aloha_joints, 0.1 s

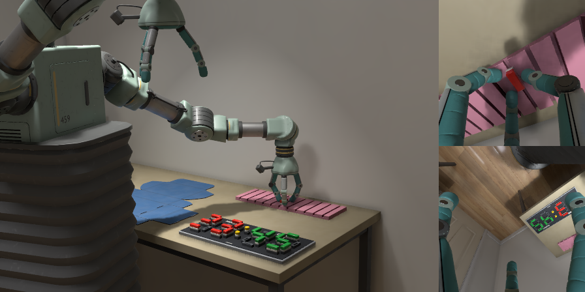R joints 119 23 -78 103 -106 133 129, 383 -65 506, 0 0 -100, 0 100 0, 142, tips 0 -82 147, 71 41 147, -71 41 147. L joints 39 47 -13 45 77 -106 -11, 471 612 30, 0 0 -100, -94 35 0, 30, tips 0 23 146, 20 -12 146, -20 -12 147. Torso joints 457. Base. Camera 898 -1109 590, -35 91 -21, 94 35 -3
[0.673, 0.816, -0.223, 0.787, 1.352, -1.849, -0.195, 0.21, 0.000, 0.023, 0.146, 0.020, -0.012, 0.146, -0.020, -0.012, 0.147, 2.078, 0.396, -1.355, 1.800, -1.856, 2.316, 2.251, 1.00, 0.000, -0.082, 0.147, 0.071, 0.041, 0.147, -0.071, 0.041, 0.147, 0.457, 0.000, 0.000, 0.000]

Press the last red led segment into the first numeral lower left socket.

[0.672, 0.817, -0.222, 0.788, 1.352, -1.850, -0.195, 0.17, 0.000, 0.018, 0.146, 0.016, -0.009, 0.146, -0.016, -0.010, 0.147, 2.078, 0.396, -1.355, 1.800, -1.856, 2.316, 2.252, 1.00, 0.000, -0.082, 0.147, 0.071, 0.041, 0.147, -0.071, 0.041, 0.147, 0.457, 0.000, 0.000, 0.000]
